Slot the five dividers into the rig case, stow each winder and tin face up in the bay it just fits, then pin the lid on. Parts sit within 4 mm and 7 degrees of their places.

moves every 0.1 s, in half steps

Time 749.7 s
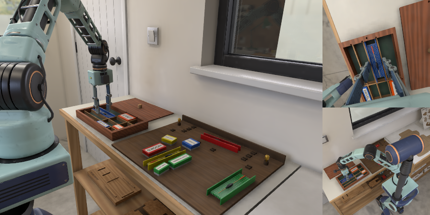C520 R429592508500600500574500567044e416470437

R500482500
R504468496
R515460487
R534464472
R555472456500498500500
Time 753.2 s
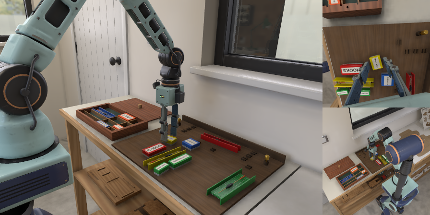C520 R506593445500600499559501580050e455459412

R500504500
hold
R500500500502500500476
hold
hold
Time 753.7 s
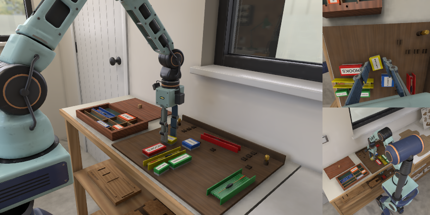C520 R506594445500600500559500581042e455460412

hold
hold
hold
hold
hold
R500486500
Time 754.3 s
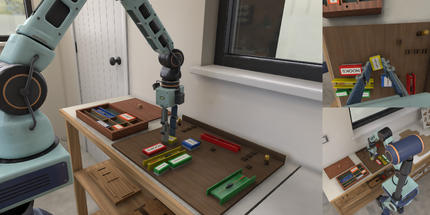C520 R506594445500600500559500580036e455460412

R500472500
R496454502
R487444507
R464446521498504500500
R441454536498508500500
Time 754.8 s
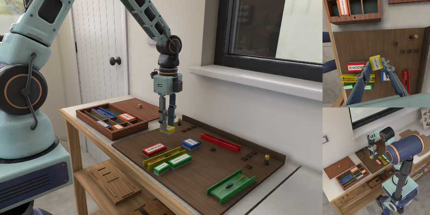C520 R502582447500600500560500580036e448454408

R420470548500510500500
R410488554500512500500
R408498556500512500500
R408500556500512502500
R412502552502512502500
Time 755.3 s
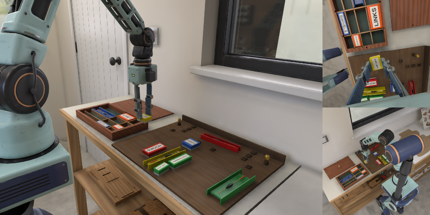C520 R479578461500600500569500573036e436451410

R420506548502512502500
R435512539500508500500
R448518532500504500500
R468522522
R483520511502502502500
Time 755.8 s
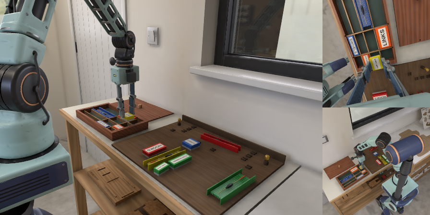C520 R462582471500600500573500568036e430453415

R494512504
R500504500
hold
hold
R500504500
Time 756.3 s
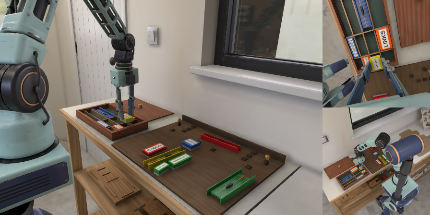C520 R462584472499600500574500568036e430453416

R500510502
R500512502
R500512500
R500510500
R500512500
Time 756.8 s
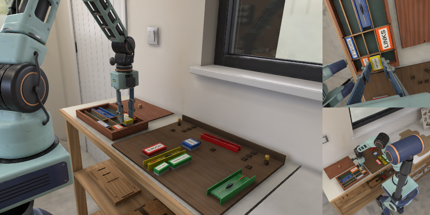C520 R462586472499600500574500568036e431454417

R500514500
R500516500
R500516500
R498516500
hold
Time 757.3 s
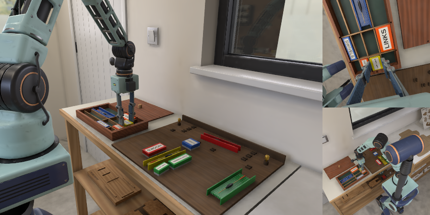C520 R462591472499600500574500568036e432456420

R500502500
hold
R500500500
R500500500500500500510
R500500500500500500508
hold
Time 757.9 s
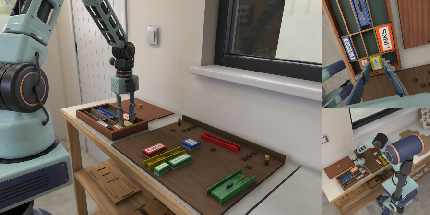C520 R462591472499600500574500568038e432456420

hold
R500498500
R500488500
R502478498
R513468493
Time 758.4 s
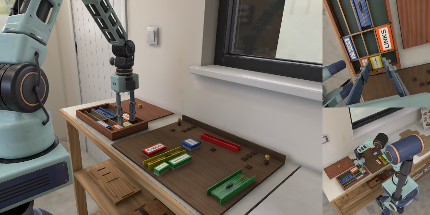C520 R462589472499600501574500568044e431455419

R525464486
R548470475
R567482465498502500504
R579492458
R585498456500502500507
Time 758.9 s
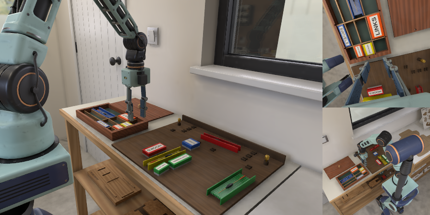C520 R476582464500600500574500567048e436453413

R588500452500504500500
R588500450500504500505
R588500452
R590500454500502498500
R588500454498504498500
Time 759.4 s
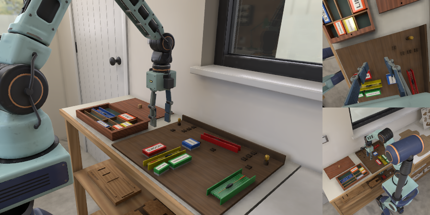C520 R498582452499600501576500565058e447455411

R586500454e547514489
R581502458500504500500
R573504461
R560506468500502498500
R546506475
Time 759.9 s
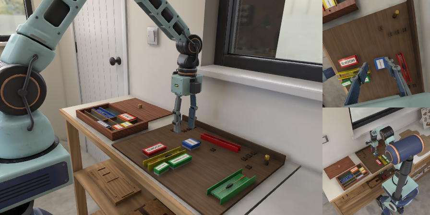C520 R521583440499600500578500563058e459459408

R531510482
R519512489
R508508497
hold
R500500500
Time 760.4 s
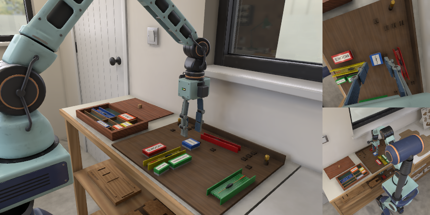C520 R525585438500600500578500563058e462461408

hold
R500502500
R500510500
R500522500
R500532502
R500536502
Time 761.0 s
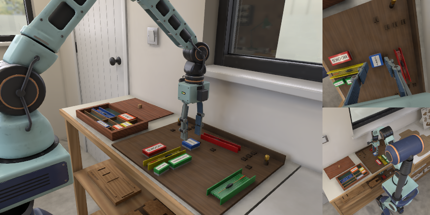C520 R525589438500600500578500563058e463463410

R500532500
R500522498
R500510500
hold
hold
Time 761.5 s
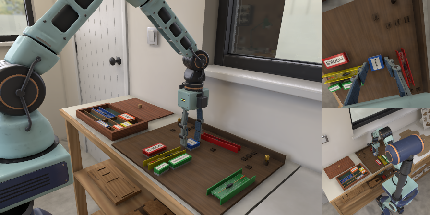C520 R526594438500600500578500563058e465465411

R500500500500500500478
hold
hold
hold
hold
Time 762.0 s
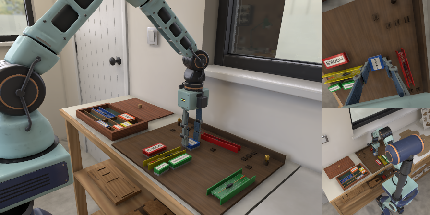C520 R526594438500600500578500563046e465465411

hold
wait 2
R500488500
R500474500
R498458502
R492448505
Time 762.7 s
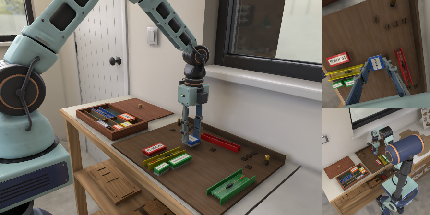C520 R525589438500600500578500563046e463463410

R472444520
R451450537498498500500
R434468551
R423484561500496502500
R419496560
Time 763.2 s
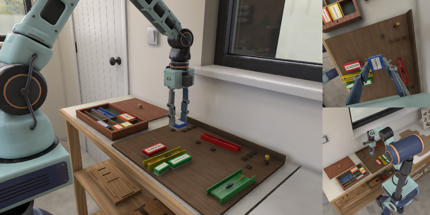C520 R512578449500600500577500564046e452456410

R419498562500498500500
R419500562500496500500
R417500564
R419500562502498502500
R419500560502496502500
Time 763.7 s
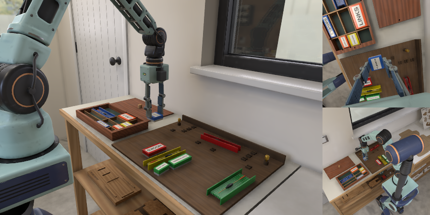C520 R489578466500600500575500566046e441455414

R424502559
R432506553500498500500
R445512542
R458518533
R474520520
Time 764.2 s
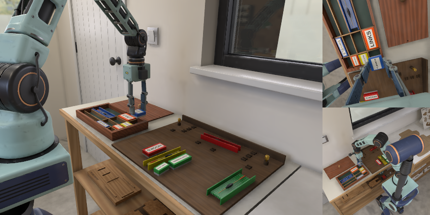C520 R472581479500600500574500567046e435457420

R487518511
R496512504
hold
hold
hold
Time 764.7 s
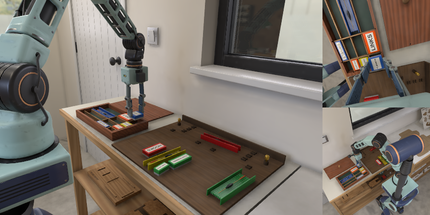C520 R471583480500600500574500567046e435458422

R500506500500498500500
R498510502
R498512502
R500512502
R500512500
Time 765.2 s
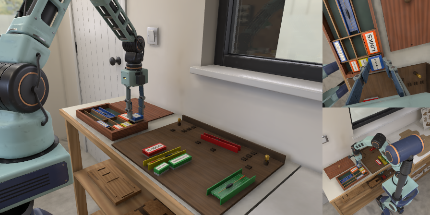C520 R471586480500600500573500568046e435459423

R500512500
R500514500
R500514500
R500512500
R500508500
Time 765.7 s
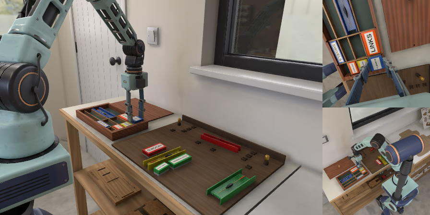C520 R471590480500600500573500568046e436461425

hold
hold
hold
R500500500500500500510
R500500500500500500508
hold
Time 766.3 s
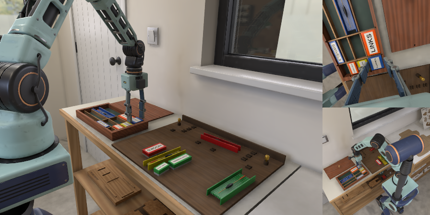C520 R471590480500600500573500568054e436461425

hold
R500494500
R500480500
R505470488
R512466471
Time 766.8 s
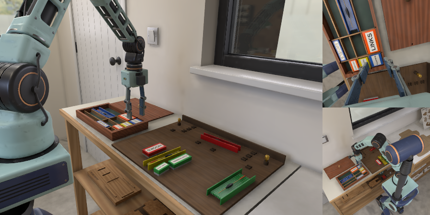C520 R471586480500600500573500568054e435459423

R522474445500500500506
R532482424500502500500
R537492410500502500519
R541498403
R541500399498502500525
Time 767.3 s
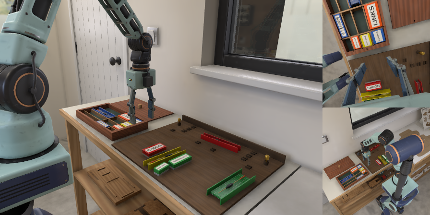C520 R480582456500600501574499567077e437451410

R541500399498504500500
R539500403
R537502406
R534506418498502500500
R527510432
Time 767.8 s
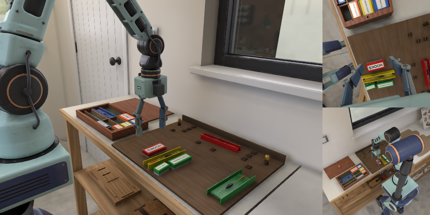C520 R490583433500600501575499566090e440447399

R520514451
R512516471
R505514486
R502506496
hold
hold
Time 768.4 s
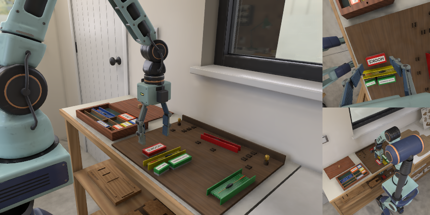C520 R493586426500600500576500565090e443448398

R500500500
R500506500
R500516500
R500526500
R500534500
R500532500
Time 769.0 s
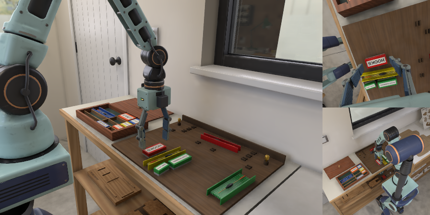C520 R493590426500600500576500565090e446450401

R500526500500498500500
R500516500
hold
hold
R500498500502500500477
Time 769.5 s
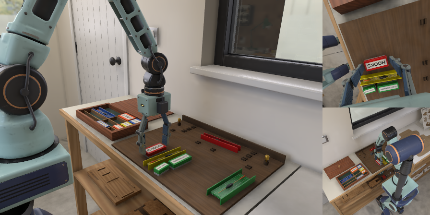C520 R493595426500600500575500566091e448452403

hold
hold
hold
hold
hold
